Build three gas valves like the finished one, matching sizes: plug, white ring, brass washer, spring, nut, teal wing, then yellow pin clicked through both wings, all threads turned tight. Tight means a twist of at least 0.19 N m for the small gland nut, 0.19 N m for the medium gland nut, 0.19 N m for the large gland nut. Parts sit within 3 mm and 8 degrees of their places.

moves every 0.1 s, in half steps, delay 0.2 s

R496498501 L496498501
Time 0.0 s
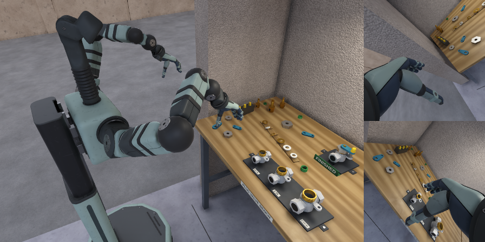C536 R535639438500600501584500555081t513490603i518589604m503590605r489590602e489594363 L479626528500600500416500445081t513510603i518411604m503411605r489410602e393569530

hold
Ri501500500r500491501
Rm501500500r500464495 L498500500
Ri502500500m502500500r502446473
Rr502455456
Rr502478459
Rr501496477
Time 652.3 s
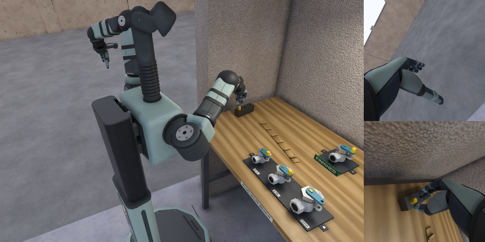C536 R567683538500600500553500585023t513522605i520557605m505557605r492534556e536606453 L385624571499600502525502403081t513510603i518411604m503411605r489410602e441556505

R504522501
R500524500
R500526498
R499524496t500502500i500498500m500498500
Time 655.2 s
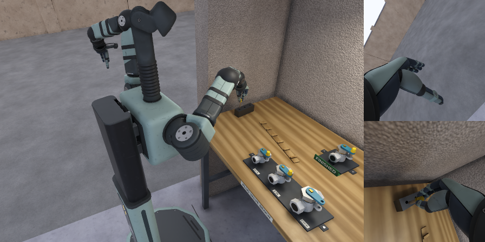C536 R569676534500600500554500584006t513530604i520548606m506549605r492535548e537599449 L385625571499600502525502403081t513510603i518411604m503411605r489410602e441556505

R523478379500512498500
R524480381500512500500
R524482381500512500500
R523484379498512498500e523456415
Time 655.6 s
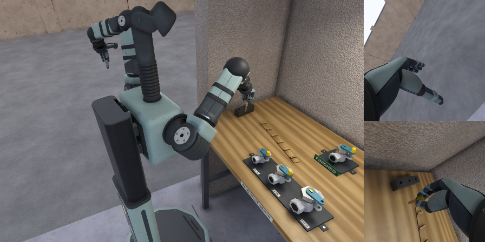C536 R575671511502600500561499579006t513530604i520548606m506549605r492536547e543584433 L385624571499600502525502403081t513510603i518411604m503411605r489410602e441556505

R521484379498512498500
R521484379500512500500
R523486379500512500500
R523486379500512500500
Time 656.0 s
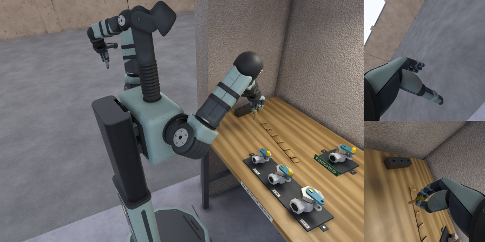C536 R579668489503600500567498574006t513530604i520548606m506549605r492536547e547575414 L385624571499600502525502403081t513510603i518411604m503411605r489410602e441556506

R522486381500512498500
R522486381500512498500
R522486381498512500500
R524486381500512500500
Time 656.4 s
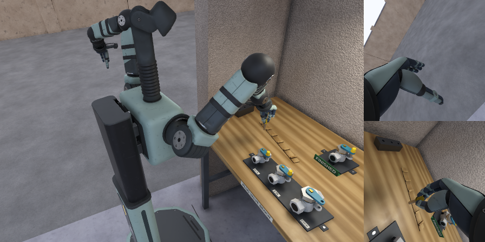C536 R586665461504600500574497567006t513530604i520548606m506549605r492536547e546570393 L385624571499600502525502403081t513510603i518411604m503411605r489410602e441556506

R524488381500512498500e483510393
R521490387500512498500e480516400
R514492421500508500500
R507494456500504500500
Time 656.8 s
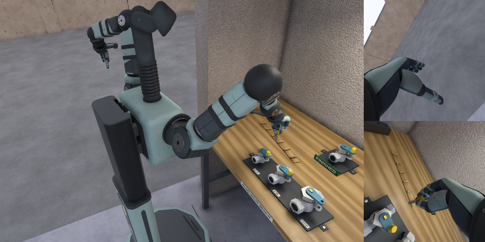C536 R591662436505600500580496560006t513530604i520548606m506549605r492536547e543572370 L385624571499600502525502403081t513510603i518411604m503411605r489410602e441556506

R504498475498504500500
R503498479t502513496i498492497
R502496477
R502496475500502500500
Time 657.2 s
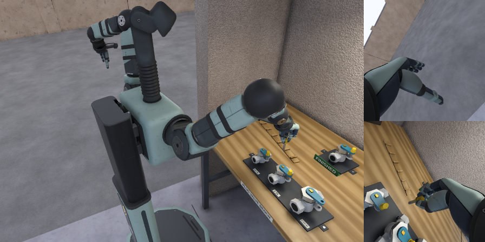C536 R593661429505600499582496557006t513530604i520548606m506549605r492536547e541573364 L385624571499600502525503403081t513510603i518411604m503411605r489410602e441556506

R504496473500504500500
R502498477e500516474
R502500486e526568437
R504498475500502498500e542626404
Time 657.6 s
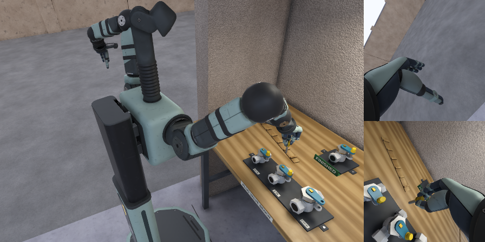C536 R594661423505600499583497556006t513530604i520548605m506549605r492536547e539575359 L385624571499600502525503403081t513510603i518411604m503411605r489410602e441556506

R513494441500506498500e526650399
R519492416500508498500e511660413
R513494419500508500500
R509496440500506500500
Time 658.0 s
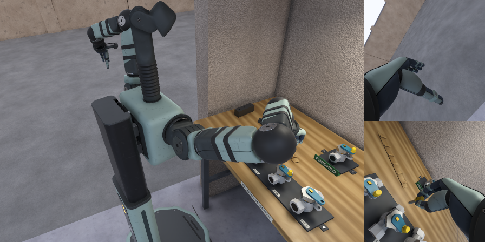C536 R596660415506600499584495553006t513530604i520548605m506549605r492536547e545604340 L385624571498600502525502403081t513510603i518411604m503411605r489410602e441556506

R506496463500504500500
R504498471498504500500
R503498469498504498500
R505496467500504498500
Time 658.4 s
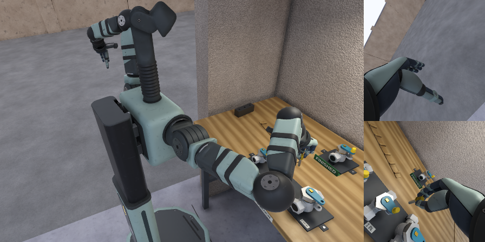C536 R599659402506600499587495549006t513530604i520548605m506549605r492536547e544620335 L385624571499600502525503403081t513510603i518411604m503411605r489410602e441556506

R505496467
R505498467500504500500
R507498465
R506498463500504500500
